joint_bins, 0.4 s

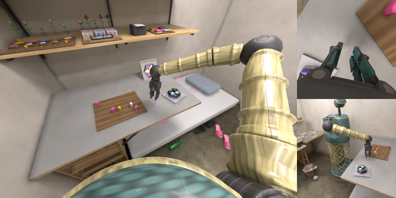R joints 116 39 51 106 -75 -64 -80, 731 -177 85, 1 0 -100, 68 74 1, 32. Torso joints 581. Base. Head -10 44. Camera 131 -16 653, 71 -13 -70, -18 -98 0

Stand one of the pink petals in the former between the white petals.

124 102 139 135 128 133 135 72 128 128 128 128 128 128
